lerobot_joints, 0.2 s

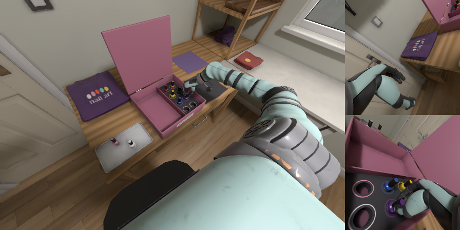R joints 20 72 -23 90 116 -62 -29, 462 -396 68, -2 2 -100, 67 74 1, 10, tips 13 27 105, 17 50 105, 3 49 105. L joints 14 92 -3 121 99 -68 42, 438 361 243, 0 0 -100, -97 26 0, 46, tips 13 -9 105, 17 -69 106, 4 -68 106. Torso joints 258. Base. Head -32 52. Camera 111 -40 591, 43 -32 -84, -52 -85 6
{"right_j1.pos": 19.9, "right_j2.pos": 71.6, "right_j3.pos": -23.0, "right_j4.pos": 89.8, "right_j5.pos": 116.5, "right_j6.pos": -61.9, "right_j7.pos": -29.4, "right_grip.pos": 12, "right_thumb_x.pos": 13.0, "right_thumb_y.pos": 26.9, "right_thumb_z.pos": 104.6, "right_index_x.pos": 17.5, "right_index_y.pos": 49.7, "right_index_z.pos": 105.3, "right_middle_x.pos": 3.1, "right_middle_y.pos": 49.1, "right_middle_z.pos": 104.8, "left_j1.pos": 14.0, "left_j2.pos": 92.2, "left_j3.pos": -3.1, "left_j4.pos": 121.1, "left_j5.pos": 98.6, "left_j6.pos": -68.0, "left_j7.pos": 42.3, "left_grip.pos": 58, "left_thumb_x.pos": 13.0, "left_thumb_y.pos": -9.5, "left_thumb_z.pos": 104.7, "left_index_x.pos": 17.5, "left_index_y.pos": -68.7, "left_index_z.pos": 105.6, "left_middle_x.pos": 3.6, "left_middle_y.pos": -68.4, "left_middle_z.pos": 105.5, "t1.pos": 258.4, "forward.pos": 0.0, "left.pos": 0.0, "turn_left.pos": 0.0, "pan.pos": -31.8, "tilt.pos": 52.2}

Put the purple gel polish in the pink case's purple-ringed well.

{"right_j1.pos": 19.9, "right_j2.pos": 71.6, "right_j3.pos": -23.0, "right_j4.pos": 89.8, "right_j5.pos": 116.4, "right_j6.pos": -61.8, "right_j7.pos": -29.4, "right_grip.pos": 12, "right_thumb_x.pos": 13.0, "right_thumb_y.pos": 25.8, "right_thumb_z.pos": 104.6, "right_index_x.pos": 17.5, "right_index_y.pos": 50.7, "right_index_z.pos": 105.3, "right_middle_x.pos": 3.1, "right_middle_y.pos": 50.1, "right_middle_z.pos": 104.7, "left_j1.pos": 14.0, "left_j2.pos": 92.2, "left_j3.pos": -3.2, "left_j4.pos": 121.1, "left_j5.pos": 98.6, "left_j6.pos": -68.0, "left_j7.pos": 42.3, "left_grip.pos": 57, "left_thumb_x.pos": 12.3, "left_thumb_y.pos": -9.8, "left_thumb_z.pos": 104.6, "left_index_x.pos": 17.2, "left_index_y.pos": -68.3, "left_index_z.pos": 105.7, "left_middle_x.pos": 3.7, "left_middle_y.pos": -68.5, "left_middle_z.pos": 105.5, "t1.pos": 258.4, "forward.pos": 0.0, "left.pos": 0.0, "turn_left.pos": 0.0, "pan.pos": -31.8, "tilt.pos": 52.2}
